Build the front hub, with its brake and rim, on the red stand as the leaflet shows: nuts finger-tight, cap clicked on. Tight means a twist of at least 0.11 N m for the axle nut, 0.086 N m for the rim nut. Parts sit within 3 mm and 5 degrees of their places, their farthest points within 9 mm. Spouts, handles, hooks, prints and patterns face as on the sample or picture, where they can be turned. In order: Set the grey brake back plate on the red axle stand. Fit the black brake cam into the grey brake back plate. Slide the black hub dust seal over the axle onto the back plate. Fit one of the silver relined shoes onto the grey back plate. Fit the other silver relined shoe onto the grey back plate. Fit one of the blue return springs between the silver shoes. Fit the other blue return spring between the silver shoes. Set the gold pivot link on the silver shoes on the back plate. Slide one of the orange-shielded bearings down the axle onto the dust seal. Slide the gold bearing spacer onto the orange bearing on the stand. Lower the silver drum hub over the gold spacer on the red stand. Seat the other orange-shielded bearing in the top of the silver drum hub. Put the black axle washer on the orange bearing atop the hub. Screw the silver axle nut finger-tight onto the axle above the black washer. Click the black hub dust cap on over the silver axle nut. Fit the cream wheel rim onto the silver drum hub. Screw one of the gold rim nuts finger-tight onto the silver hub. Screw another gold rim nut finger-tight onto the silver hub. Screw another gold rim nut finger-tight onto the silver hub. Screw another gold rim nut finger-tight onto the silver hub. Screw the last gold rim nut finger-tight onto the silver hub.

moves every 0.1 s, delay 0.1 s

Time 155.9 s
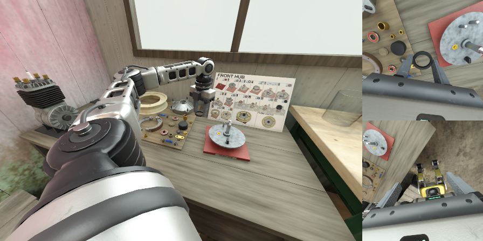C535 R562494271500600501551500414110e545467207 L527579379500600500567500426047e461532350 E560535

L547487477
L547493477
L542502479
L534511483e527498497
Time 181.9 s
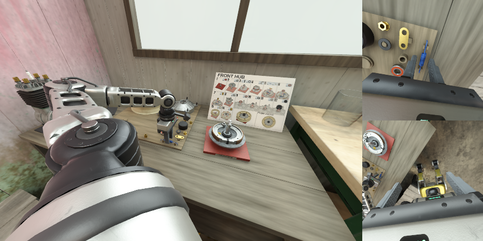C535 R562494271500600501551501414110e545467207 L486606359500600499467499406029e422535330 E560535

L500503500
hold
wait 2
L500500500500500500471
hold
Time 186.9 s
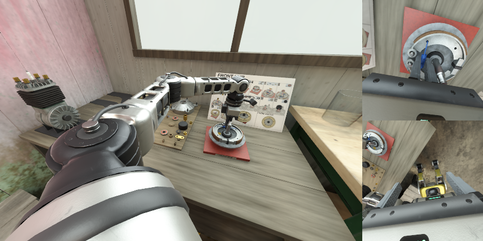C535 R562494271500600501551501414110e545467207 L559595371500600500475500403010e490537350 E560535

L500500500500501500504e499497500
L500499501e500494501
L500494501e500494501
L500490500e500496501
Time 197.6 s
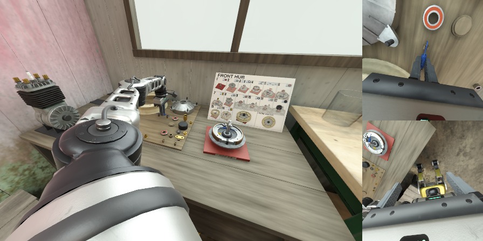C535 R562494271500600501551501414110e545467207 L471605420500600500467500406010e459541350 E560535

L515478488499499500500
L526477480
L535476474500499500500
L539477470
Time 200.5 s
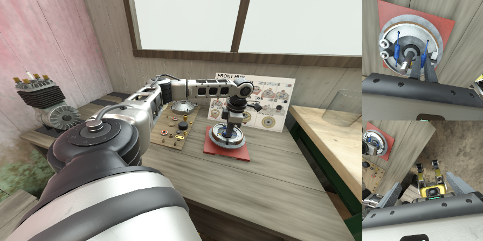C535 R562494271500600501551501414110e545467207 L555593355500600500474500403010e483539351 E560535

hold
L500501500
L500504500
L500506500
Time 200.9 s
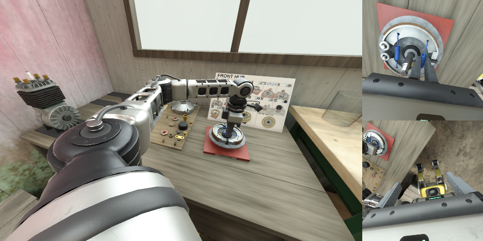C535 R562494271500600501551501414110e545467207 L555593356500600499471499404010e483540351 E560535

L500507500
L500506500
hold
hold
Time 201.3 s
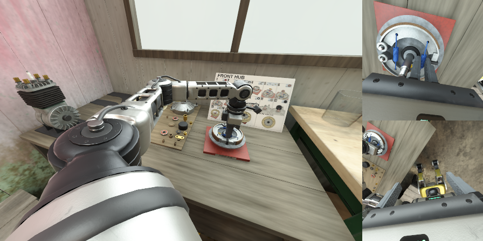C535 R562494271500600501551501414110e545467207 L555596356500600499471499404010e483540351 E560535

hold
L500501500500501500510
L500501500500500500504
L500500500
L500494501500500500500
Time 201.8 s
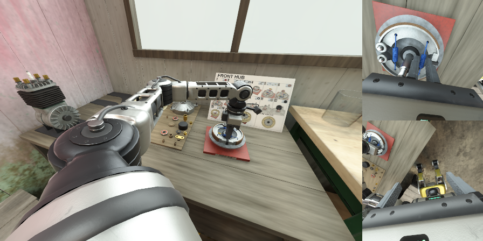C535 R562494271500600501551501414110e545467207 L555596355500600499471499404014e483541351 E560535

L500489500
L500491500
hold
hold
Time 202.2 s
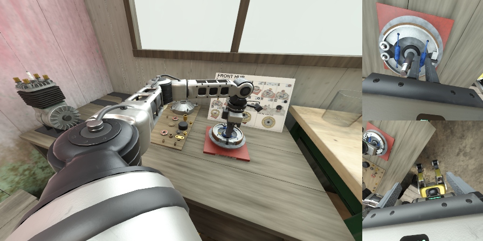C535 R562494271500600501551501414110e545467207 L555593356500600500471500404014e483540351 E560535

L500500500500500500486
hold
hold
hold
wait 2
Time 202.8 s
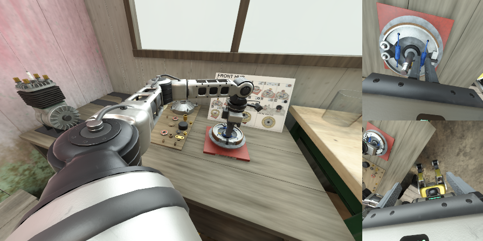C535 R562494271500600501551501414110e545467207 L555593356500600500471499404000e483540351 E560535

hold
L500505500
L500510499
L499513499
L499514499
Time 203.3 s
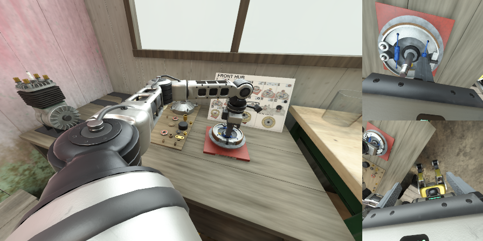C535 R562494271500600501551501414110e545467207 L555594356500600500471500404000e483540351 E560535

L499519500
L500522500e501502500
L499523500e501502500
L499521501e501505500
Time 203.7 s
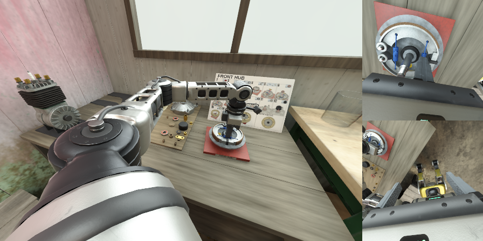C534 R562494271500600501551501414110e546467208 L555595356501600500471501404000e484540352 E560534

L499516501
L499510501
L500504501
L500499502
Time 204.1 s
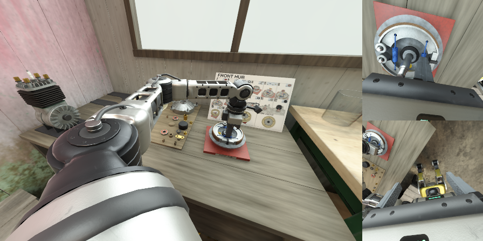C535 R562493271500600501551501414110e545467208 L555595356500600500471500404000e483539352 E560535

L500493502
L500489500
L500490500
hold
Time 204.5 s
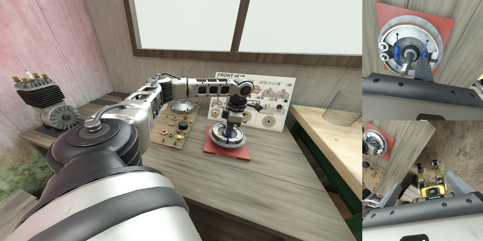C535 R562493271500600501551501414110e545467207 L555592356500600499471499404000e483538351 E560535

hold
hold
L500487500
L500474500
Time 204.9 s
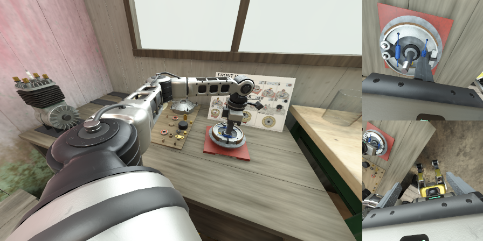C535 R562493271500600501551501414110e545467207 L555591356500600499471499404000e483538351 E560535

L500468499
L499469499500500500537
L493474502
L484481504
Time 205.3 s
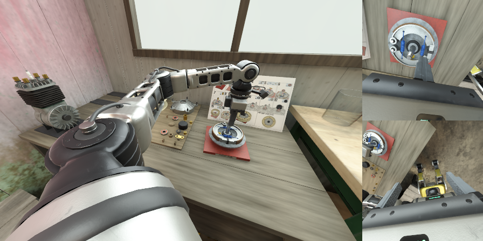C535 R562493271500600501551501414110e545467207 L555579355500600500471500404000e483534351 E560535

L469495507500501500500
L457509509
L452520511500501501500
L453524511500501501500
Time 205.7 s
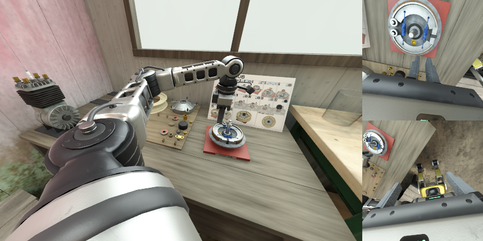C535 R562493271500600501551501414110e545467207 L540577359500600500470500405031e472534352 E560535

L454526510500501500500
L454526509500501500500
L454527510500501500500
L455528510500501500500
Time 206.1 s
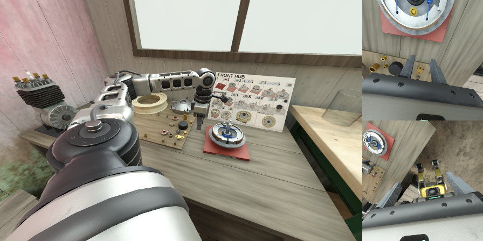C535 R562493271500600501551501414110e545467207 L523587363500600500469500405037e452536348 E560535

L458527509500501500500
L462525508500501501500
L470521507
L479515505
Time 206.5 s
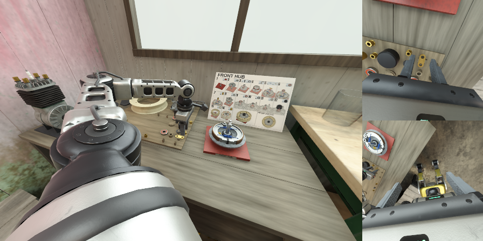C535 R562493271500600501551501414110e545467207 L503599367499600500467500405037e438535342 E560535

L490508502
L497502500
L500500500
hold
hold
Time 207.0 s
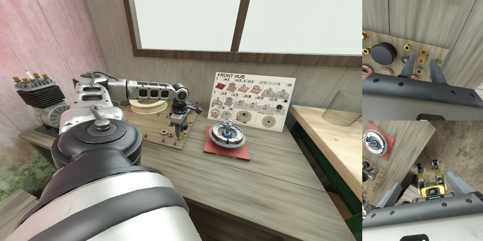C535 R562493271500600501551501414110e545467207 L499602368499600500467500405037e434534340 E560535

hold
L500507500500501499500
L500513501
L499515501
L500512500
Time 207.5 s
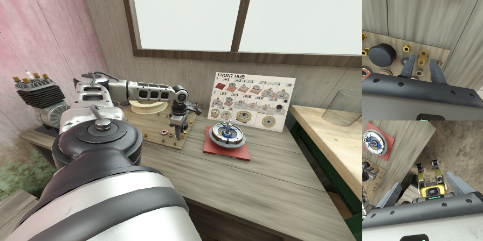C535 R562493271500600501551501414110e545467207 L499604368500600500467500406037e435534340 E560535

hold
L500502500
hold
L500500500500500500463
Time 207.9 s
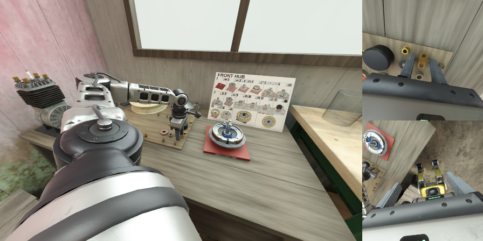C535 R562493271500600501551501414110e545467207 L499608368500600500467500406037e435534340 E560535

hold
hold
hold
hold
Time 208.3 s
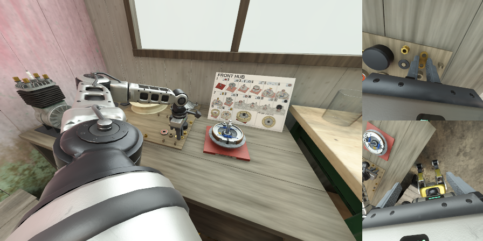C535 R562493271500600501551501414110e545467207 L499608368500600500467500406018e435534340 E560534

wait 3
L500497500
L501490500
L505482501
L513479502500499500500
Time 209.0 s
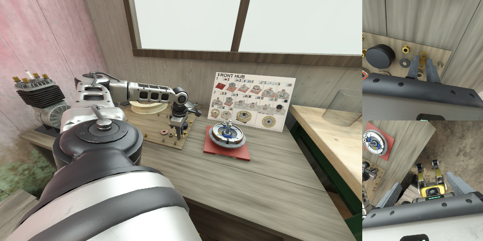C535 R562493271500600501551501414110e545467207 L500605368500600500467500406018e435534340 E560535

L526478504
L540477506500499500500
L548477508500499500500e541504520
L550479508500498500500e546501519
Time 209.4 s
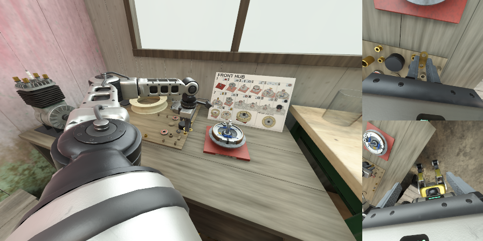C535 R562493271500600501551500414110e545467207 L512596370500600500468500405018e442536344 E560535

L551482508e548499516
L552486508501499500500
L553490508501498500500
L554495508500498500500
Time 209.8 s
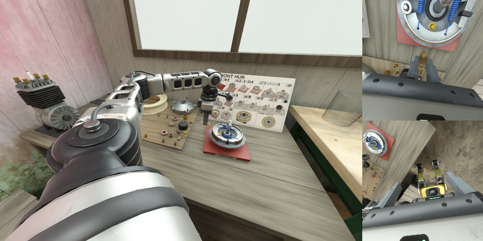C535 R562494271500600501551500414110e545467207 L534589373500600500470500405018e463536351 E560535

L553499508
L550503508501499500500
L540506507501499500500
L527510505
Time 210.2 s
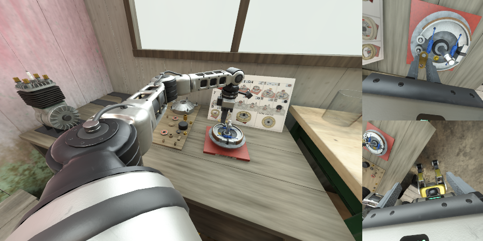C535 R562494271500600501551500414110e545467207 L554588376499600500472499404018e487537351 E560535

L513510503
L504505502
hold
L500500500
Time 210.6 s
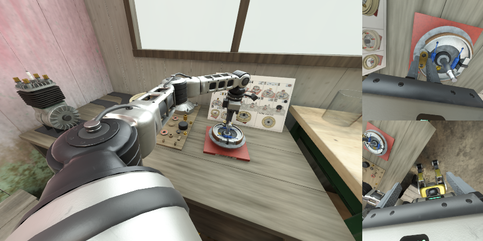C535 R562494271500600501551500414110e545467207 L561592378499600500472500404018e495538349 E560535

L500500500500499500500
hold
hold
L500501500500500499500
L500502500500499499500
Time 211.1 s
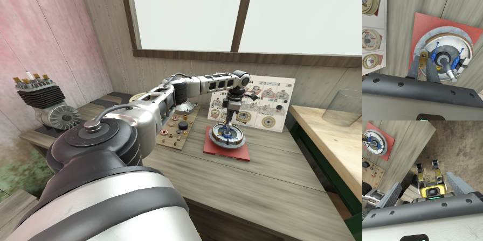C535 R562494271500600501551501414110e545467207 L561592378499600500473500404018e495538349 E560535

L499507500
L499510500
L499508500
hold
